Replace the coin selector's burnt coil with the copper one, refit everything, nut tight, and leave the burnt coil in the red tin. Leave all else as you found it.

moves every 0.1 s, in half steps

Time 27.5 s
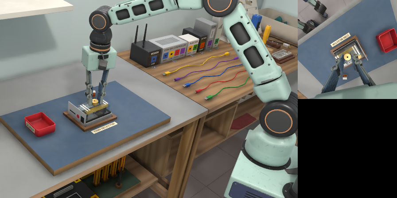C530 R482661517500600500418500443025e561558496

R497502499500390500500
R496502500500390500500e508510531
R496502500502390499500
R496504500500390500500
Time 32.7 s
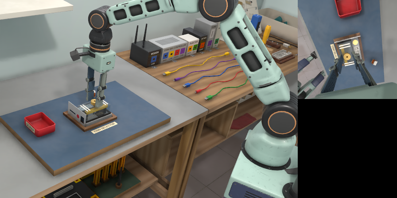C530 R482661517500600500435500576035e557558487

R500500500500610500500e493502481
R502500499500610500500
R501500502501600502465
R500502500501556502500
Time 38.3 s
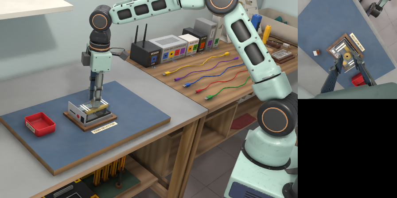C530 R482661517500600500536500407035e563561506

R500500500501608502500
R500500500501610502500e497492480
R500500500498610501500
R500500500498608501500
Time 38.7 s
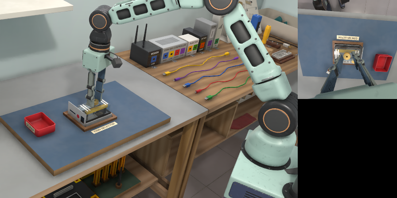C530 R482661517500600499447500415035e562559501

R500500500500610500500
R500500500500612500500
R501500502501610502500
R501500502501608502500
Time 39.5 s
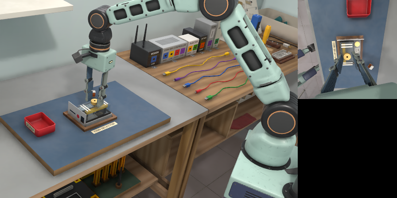C530 R482661517500600500421500562035e558558489

R500500500501610502500e495500481
R500500500501608502500
R500500500500610500500
R499500498498602501465
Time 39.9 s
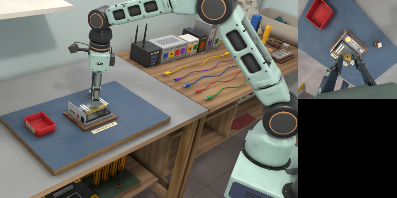C530 R482661517500600500491500600035e556558484

R500500500500558500500
R503502501500504500500
R500502500500450500500
R500502500500410500500
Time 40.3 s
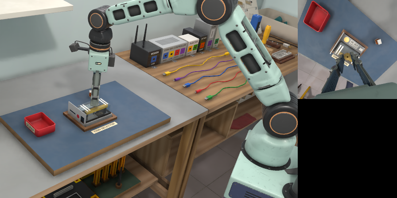C530 R482661517500600500481500598025e556558483

R500502500502394499500
R500502500502392499500
R500502500502392499500
R498502501502392499500
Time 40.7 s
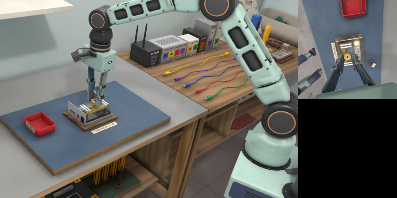C530 R482661517500600500416500554025e558557488

R498502501502392499500
R498502501500392500500
R498502501500392500500e508504533
R498502501500392500500
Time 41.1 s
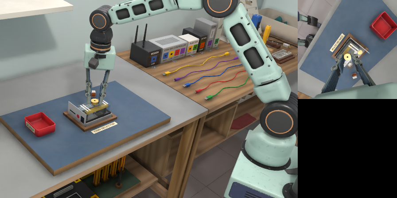C530 R482661517499600500403499475025e560557494

R496502501501392497500
R496502501501390497500
R496502501500390500500
R496504501500392500500
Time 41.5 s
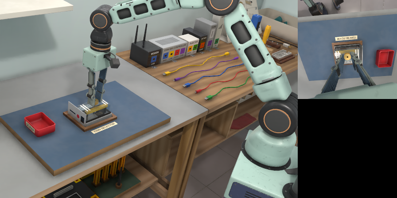C530 R483661517500600499452499412025e562558499

R496504500502392499500
R496502500502392499500
R496504500502392499500e506512532
R496504500502392499500
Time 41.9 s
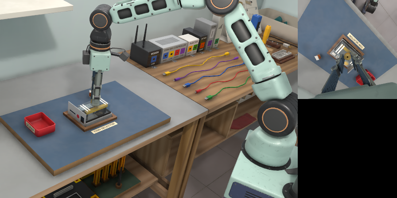C530 R483660517501600499531499405025e563561505

R496504500501394502500
R497504499501392502500
R497504497503390501500
R497504497503390501500
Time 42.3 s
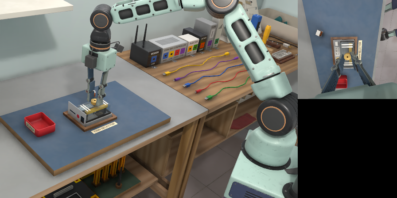C530 R483661518501600499586499449025e565563511

R497504497501390502500
R497504499501392502500
R497504499501390502500e508518531
R497504499501392502500
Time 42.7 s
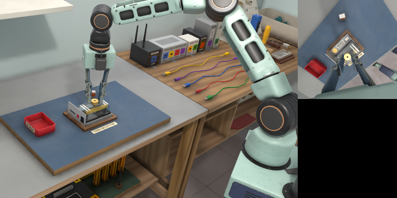C530 R482661518501600500593499537025e566566517

R497504499500392500500
R497504499500390500500
R497504499500390500500
R498504501500400500500
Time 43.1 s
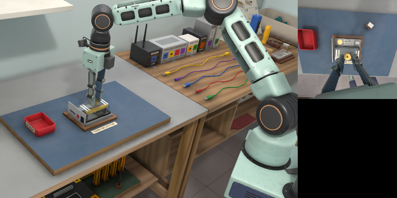C530 R482661518500600500537499593025e567570522

R498504501500436500500e503518520
hold
hold
R498504501500500500500
hold
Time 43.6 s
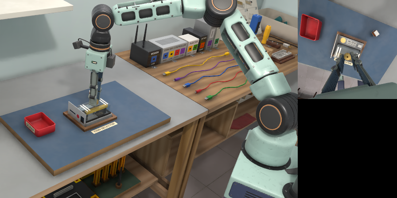C530 R482661518500600500518500598025e568572524

hold
R498504501500496500510
R498504501500498500500
R500502500500540500500
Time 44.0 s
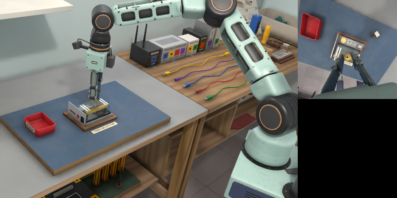C530 R482661518500600500516500599033e568573524

R502498499500586500500
R502496499498606501500
R498498501499610503500
R500500500500610500500
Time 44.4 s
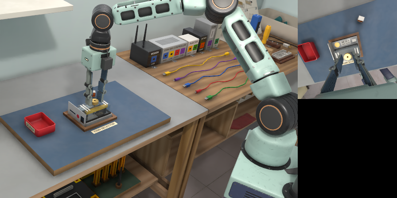C530 R482661518500600500578500563035e567568519

R499500498500610500500e493484477
R500500500500610500500
R500500500500608500500
R500500500500608500500
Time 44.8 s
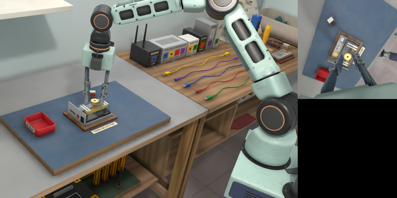C530 R482661517500600500599500484035e566564514

R500500500500610500500
R500500500501610502500
R500500500501608502500
R500500500498608501500
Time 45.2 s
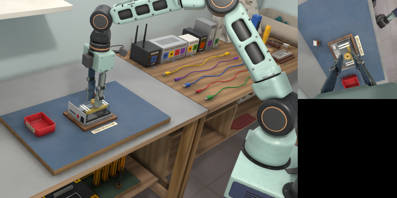C530 R482661517500600500555500417035e564561507

R500500500498610501500e495494481
R500500500500610500500
R502500499500610500500
R500500500500610500500
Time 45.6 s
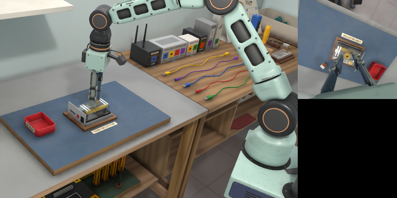C530 R482661517500600500475500403035e563559502

R500500500500608500500
R498498501501608502500
R500500500501610502500
R502500499500610500500
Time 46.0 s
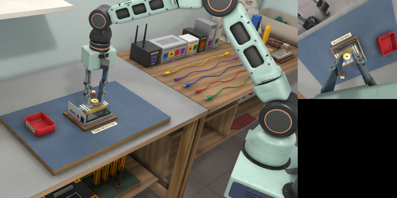C530 R482661517500600500412500453035e561558496

R500500500500610500500
R498500501501610502500e495498481
R500500500501610502500
R501500502498608501500
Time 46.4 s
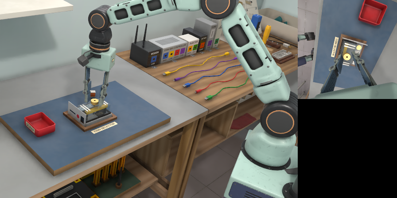C530 R482661517500600500406500534035e559557491

R500500500498610501500
R500502500500612500500
R502500499501610502500
R500500500501610502500
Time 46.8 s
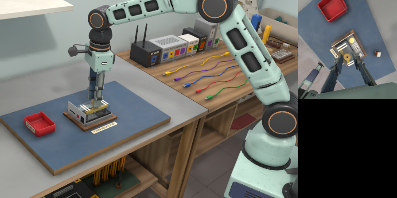C530 R482661517500600500462500592035e557558485

R500500500500600500465
R500500500500556500500
R500500500500504500500
R500500500502450499500
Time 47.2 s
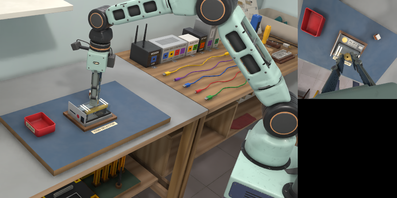C530 R482661517500600500504500600026e556558482

R500500500502410499500
R500500500499396498500
R501500502499394498500e510498533
R500500500502390499500
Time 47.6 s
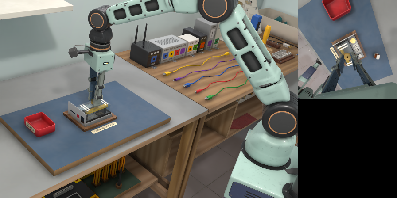C530 R482661517500600500436500577025e558557487

R500500500502390499500
R498500501502392499500
R498500501500392500500
R498500501500394500500
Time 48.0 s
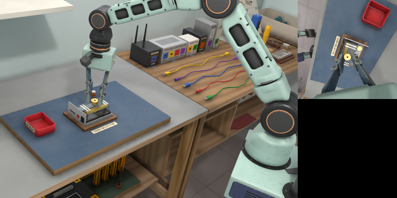C530 R482661517500600500400500506025e560557492

R498500501500390500500
R496500501500392500500
R496500501502392499500
R496500500502392499500e507508529
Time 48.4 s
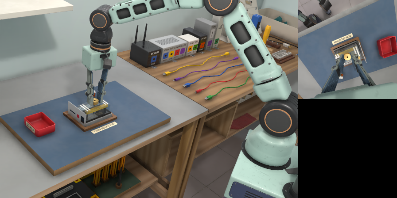C530 R482661517500600499421500439025e562558498

R496502500502392499500
R496502501500390500500
R496502500500392500500
R496502500500392500500
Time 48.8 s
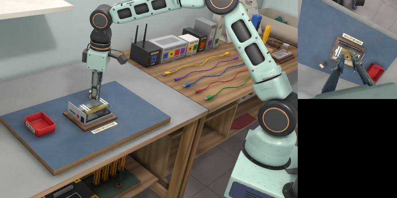C530 R483660517501600499501499400025e563560504

R496502500500392500500
R497502499501392502500
R497502499501390502500
R497502497501390502500e509514529
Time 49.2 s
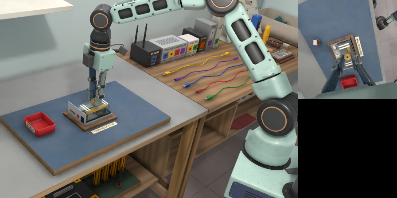C530 R483660518501600499574499433025e565562509

R497502497503392501500
R497502499503392501500
R497502499501392502500
R497502497501390502500
